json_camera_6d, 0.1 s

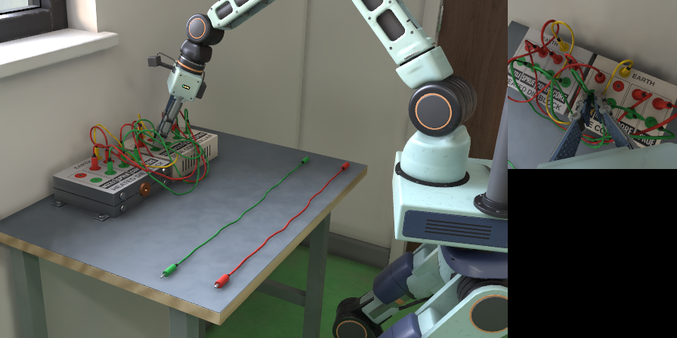R -224 -74 1518, -41 86 31, -18 -41 89, 10. Base. Camera 640, 3 -91 -40
{"arm": {"position": [-0.224, -0.074, 1.518], "rotation": [-0.894, -0.306, -0.327, -0.184, -0.413, 0.892], "gripper": 0.010}, "base": [0.000, 0.000, 0.000]}

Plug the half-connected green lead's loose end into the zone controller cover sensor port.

{"arm": {"position": [-0.223, -0.075, 1.518], "rotation": [-0.895, -0.305, -0.326, -0.184, -0.413, 0.892], "gripper": 0.026}, "base": [0.000, 0.000, 0.000]}
